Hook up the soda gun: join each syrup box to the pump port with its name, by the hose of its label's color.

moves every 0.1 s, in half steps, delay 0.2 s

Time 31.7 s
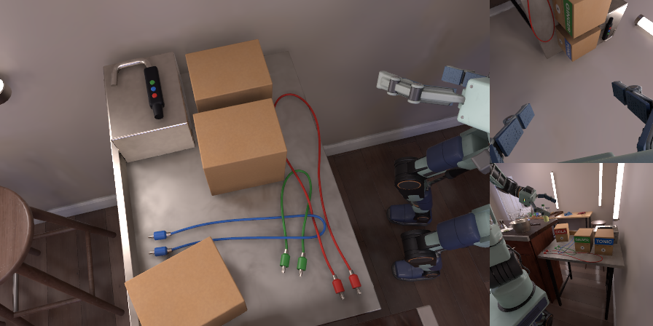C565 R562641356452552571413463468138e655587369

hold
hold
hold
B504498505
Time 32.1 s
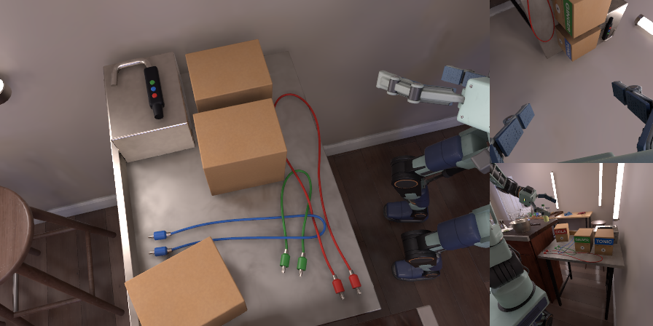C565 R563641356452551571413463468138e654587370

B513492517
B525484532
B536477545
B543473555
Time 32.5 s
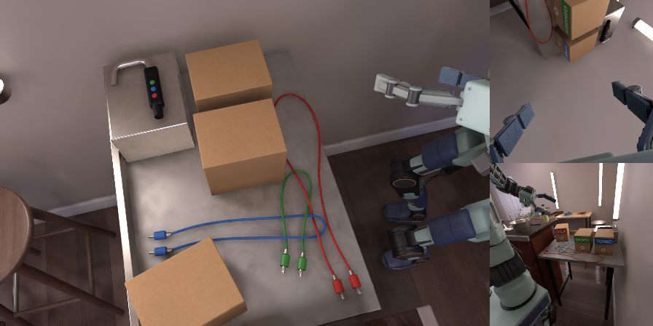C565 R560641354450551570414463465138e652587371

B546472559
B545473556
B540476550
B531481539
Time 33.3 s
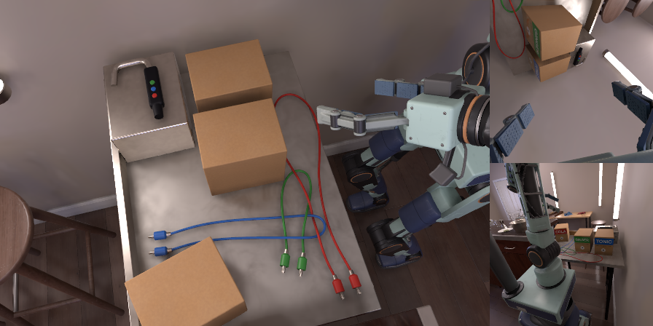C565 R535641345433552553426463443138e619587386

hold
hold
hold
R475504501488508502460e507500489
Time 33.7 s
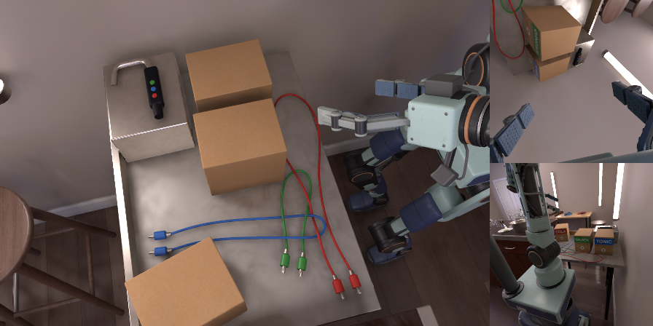C565 R535641345433552553426463443138e619587386

R445510506474514504460e504500481
R420514509463520505460
R407516507457522505460
R400518508453526507460
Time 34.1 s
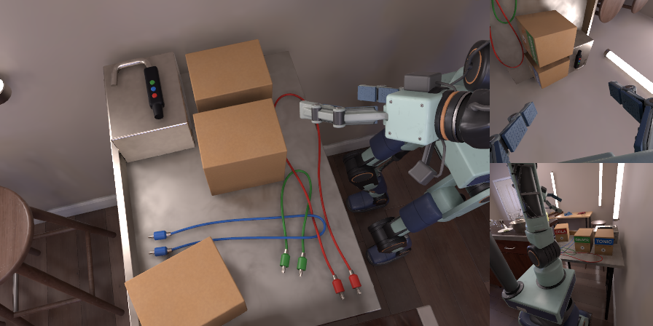C565 R525643346437559551422453458118e618587382

R398518507452526508460
R398522502452526508460
R400526495452528508460
R404534485453528507469
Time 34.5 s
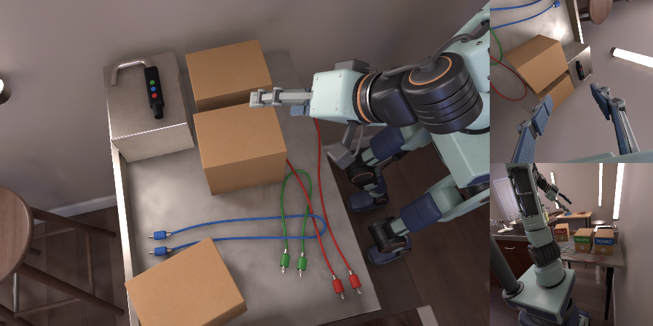C565 R503647348444572540420441494060e613588372

R408540477455530504500
R411546469458532501500
R416552463460532500500
R424556456461530500500
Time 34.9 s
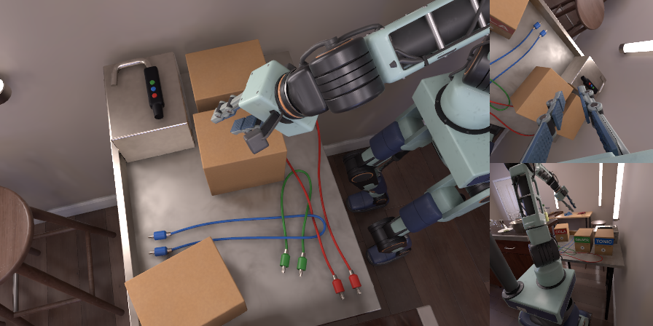C565 R482656343450583527424444533029e598595358

R428558450461530500500
R433560446464530496500
R438562442466528496500
R438566442466528496500
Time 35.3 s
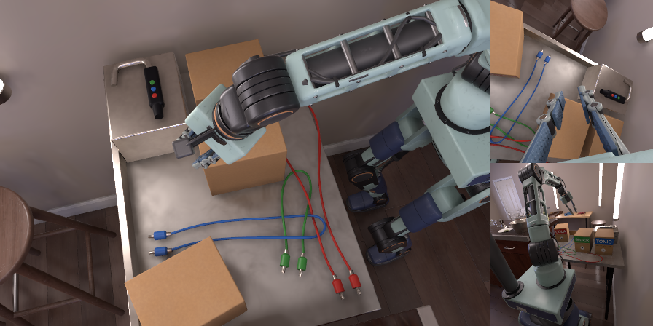C565 R466668333457589514435458564029e580606350

R441566445468528495500
R447572450470526494500
R451582454473524495500
R459590464477522496500
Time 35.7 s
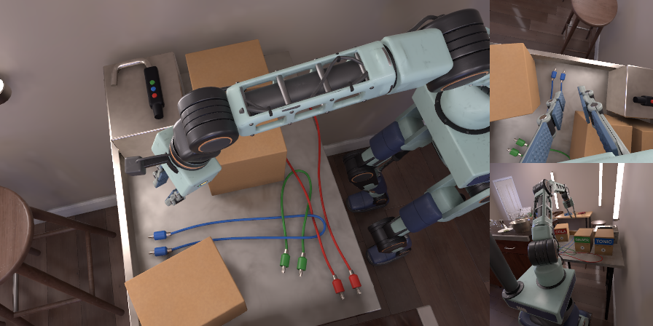C565 R453683322463593502450479584029e563621347

R468594472479520495500
R475596479483516496500
R482598487486512497500e476544492
R486602490488510496500
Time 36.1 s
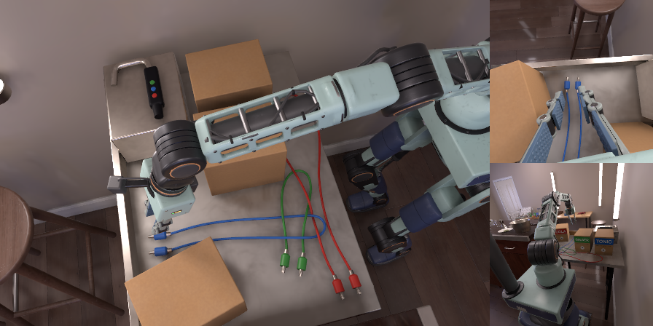C565 R446701316467594494462493592029e554632347

R489594493490510495500
R490576497492508497500
R493554498495506498500
R497528499
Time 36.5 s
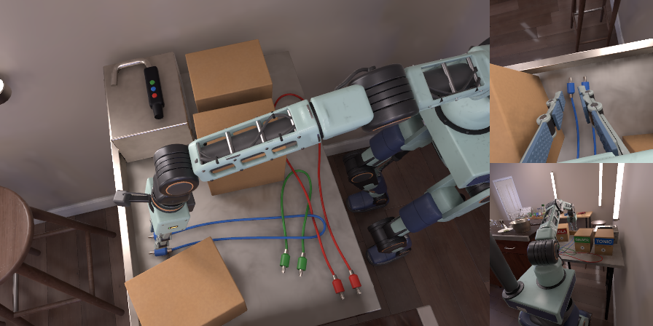C565 R443724315470595488471502596029e548645346

hold
hold
hold
R495520493
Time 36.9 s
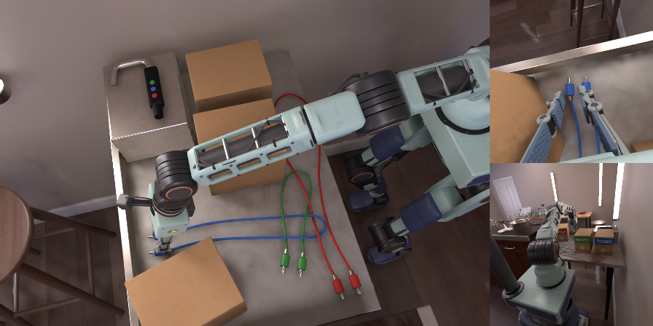C565 R443728315470595488472503596029e547647346

R492542486
R493554488
R493548492
R497542497
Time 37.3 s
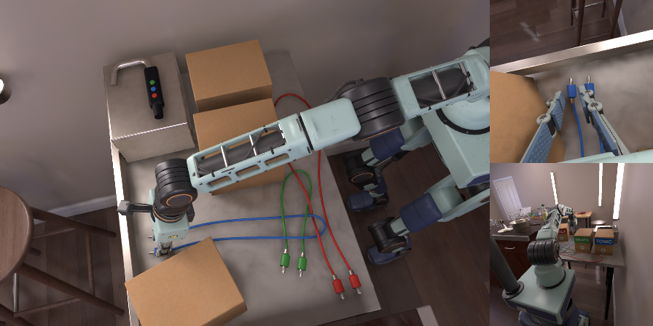C565 R441735312470595488472503596029e545653346

R499538498
R500524500
hold
hold
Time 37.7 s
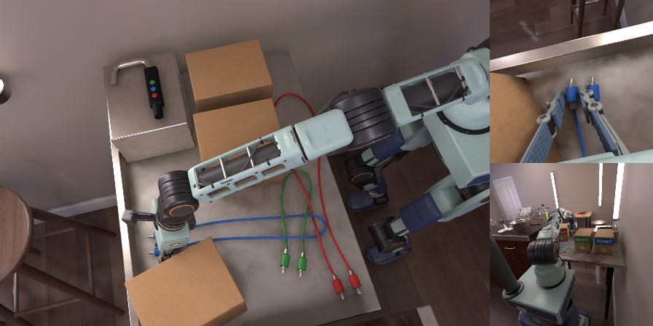C565 R441743312470595488472503596029e544657345

R500500500500502500471
hold
R500500500
hold
hold
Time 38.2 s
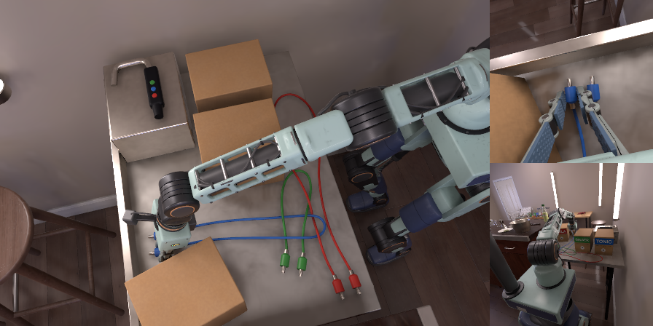C565 R441743312470595488473503596020e544657345

hold
hold
hold
R500474500
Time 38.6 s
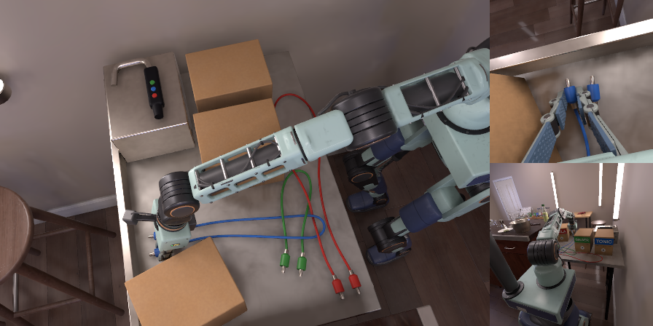C565 R441743312470595488473503596020e544657345

R503446503
R518426513500498500500
R534424523
R550422530
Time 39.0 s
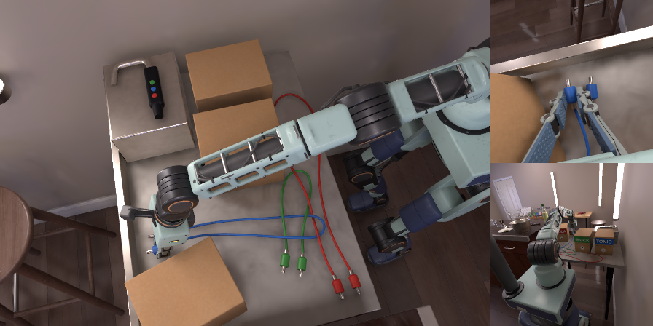C565 R442733313469594488472503596019e547649346

R560426535
R573434534503502497500e565404503
R582444531503506497500e570414499
R585452528503508497500e572422503
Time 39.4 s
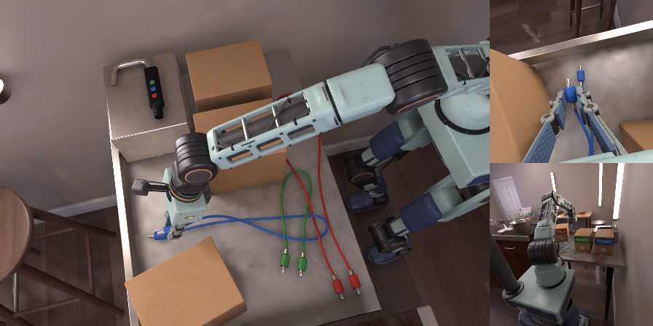C565 R453718320469594487472503596019e555631347

R590456528504508494500
R591458526504510494500
R593462525504512494500
R596466528504512494500
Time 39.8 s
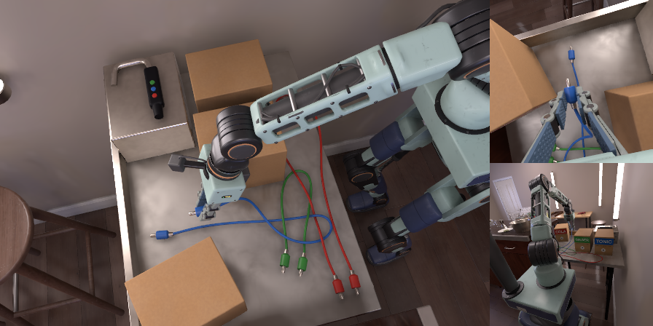C565 R472707326470595491477502597019e572612349

R595474530504512494500
R596484532503516492500
R597494536503518490500
R596508539503520490500
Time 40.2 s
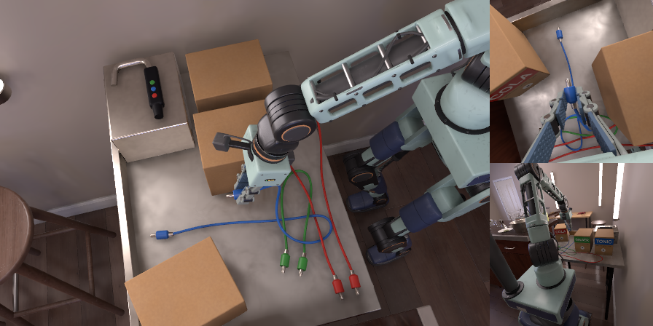C565 R496700333472596496488501599019e593597356

R593520542500522489500
R585530545500522489500
R579538551502520489500
R567540564503518490500
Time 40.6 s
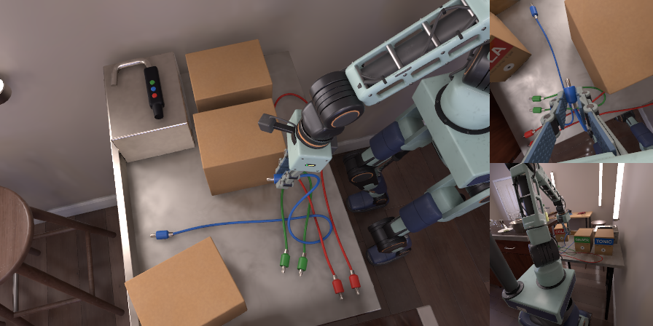C565 R514703341477597499502501600019e603592363

R551540577504514494500
R531542589505508496500
R513540591506502498500
R497536595506498500500e483504494
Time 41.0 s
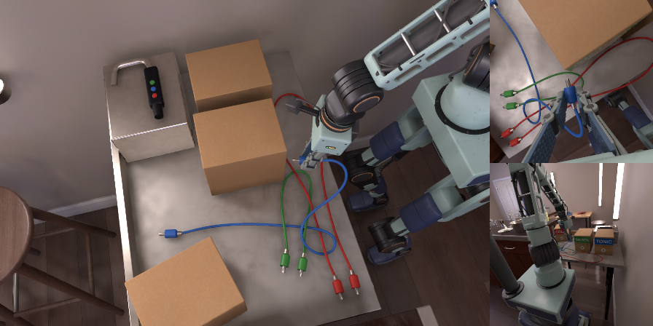C565 R528713359483598504514498599019e607589371

R490534598507496502500e473508491
R487534597507494502500
R487534601508492503500
R489532602508486505500
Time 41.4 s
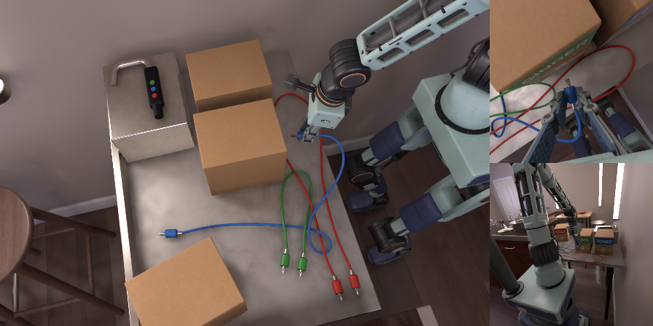C565 R527720377482598507512495599019e604590371

R491528602509482507500
R497526599508478510500
R498524597509474512500e475504548
R500520584508474510500e480504548
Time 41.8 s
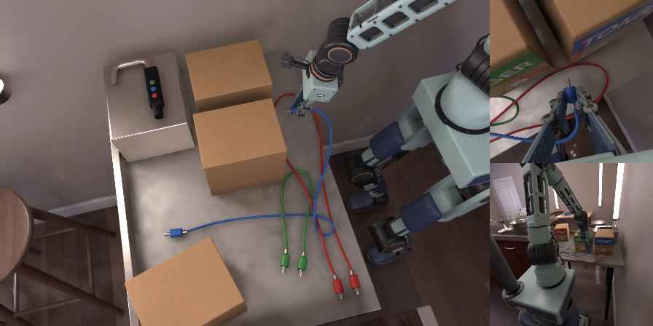C565 R525727399477597510501490599019e596592374

R500516568507478508500e485504551
R497516559507480508500e488504554
R485514540504486505500e485508546
R478512521503492503500e482510530
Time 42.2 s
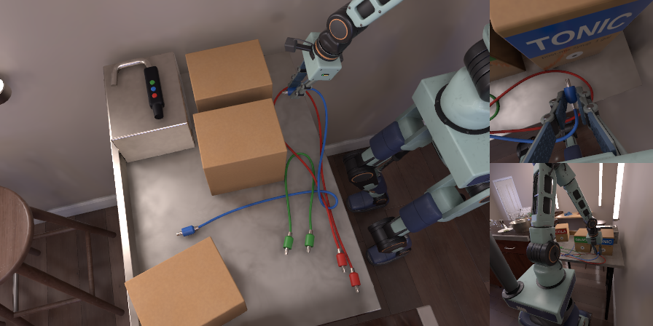C565 R525732418467594510483484597019e591593388

R484506508
hold
hold
hold
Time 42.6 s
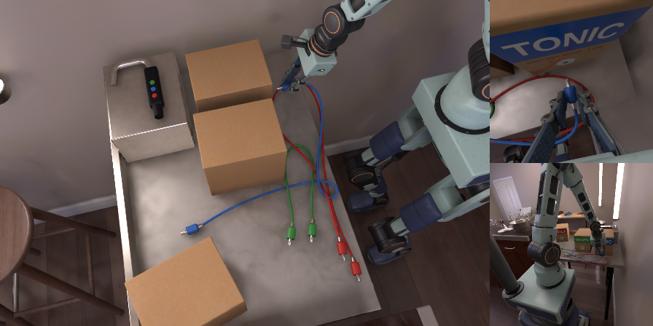C565 R522733421466593510480482596019e588594392

R492498501500498500500
R484496502
R482496503499498498500
R481496501
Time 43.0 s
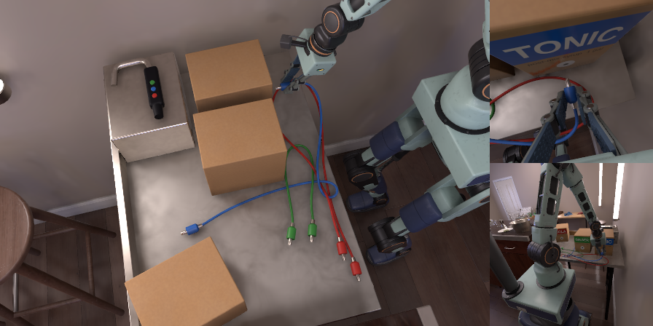C565 R520733421466593510479482596019e588594392

R480498499
R482500498
R483500496
R481500496
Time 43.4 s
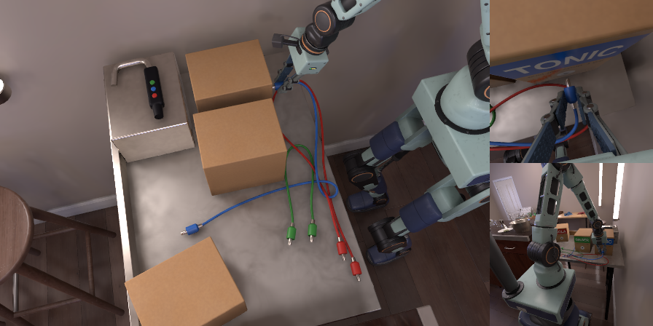C565 R516733421466594509478483596019e585595390

R479500495
R477500496
R465496492
R452496491
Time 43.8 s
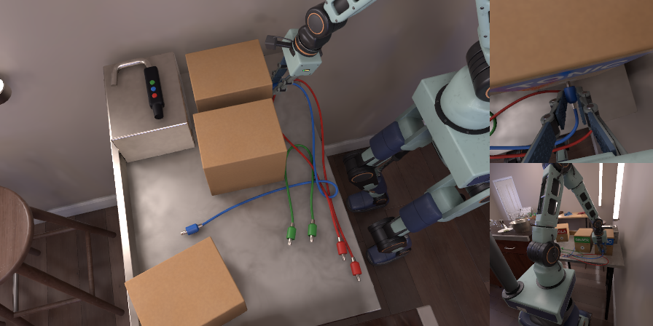C565 R513733420467594509479483596019e583596389

R456496491
hold
hold
hold
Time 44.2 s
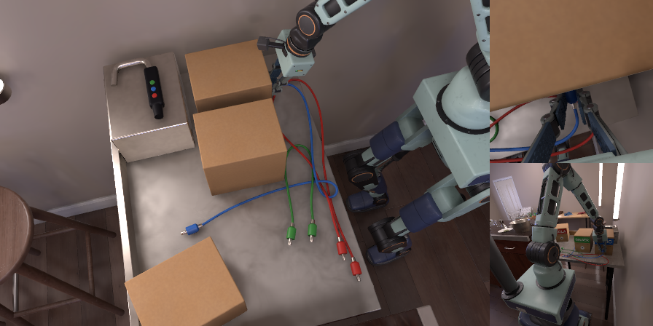C565 R510733420470595510479484596020e579598386

R481498496
R492500497
R501500497
R507502497
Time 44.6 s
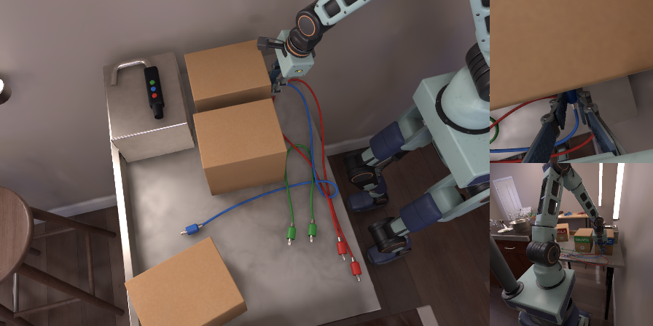C565 R509733419468594510479483596020e580598387

hold
hold
R507500497499498498510
hold
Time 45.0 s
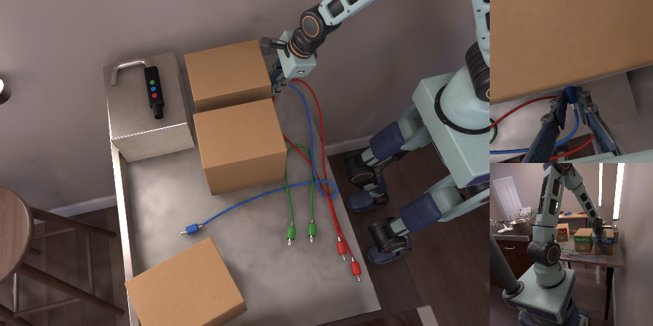C565 R510733419466594510479482596020e581597388

hold
hold
R500498500
R510474498
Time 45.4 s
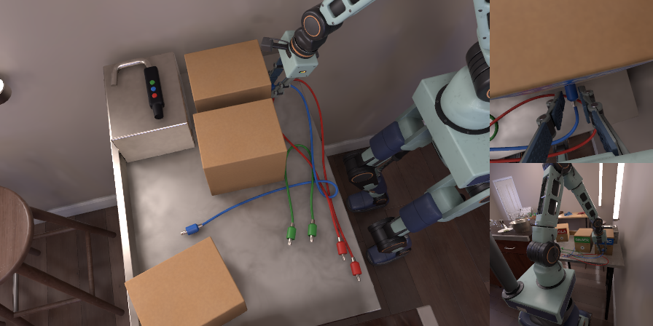C565 R511733419467594509478483596030e581597388

R519452488500498500500
R529460457498488501500
R532482426497474499500
R533494406497466497500
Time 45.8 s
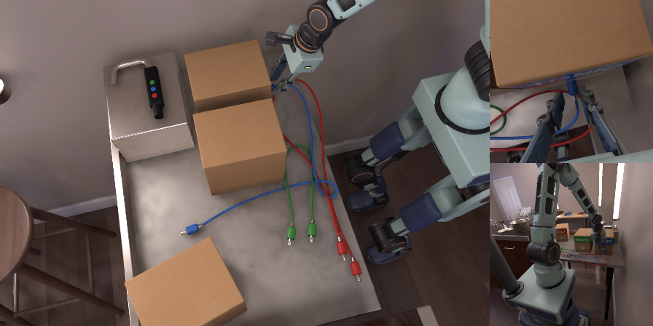C565 R514726415466594508474483595030e590593385

R535498399497464497500
R536500397497462497500
R538500396496460495500
R536500399494462496500
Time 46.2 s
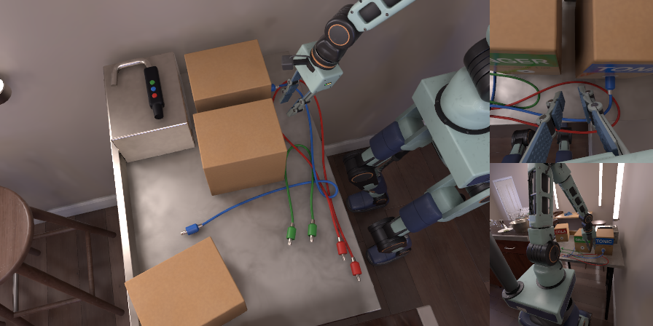C565 R522725393467594497449485585030e599590384

R534500397494462496500
R535500395495462498500
R535500395495462498500
R536500397496462495500
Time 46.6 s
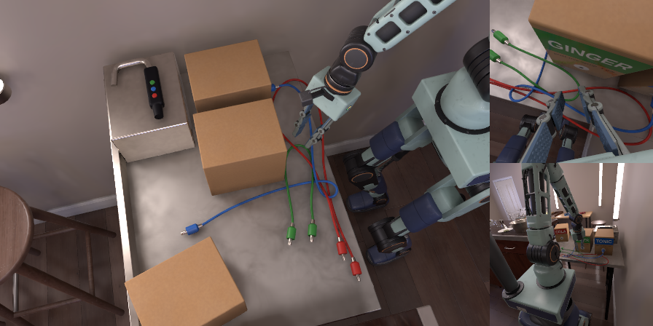C565 R530725371472595485427489567030e603589383

R535502399496464495500
R534504397497464497500
R536506397496462495500
R536508397496462495500e480506471
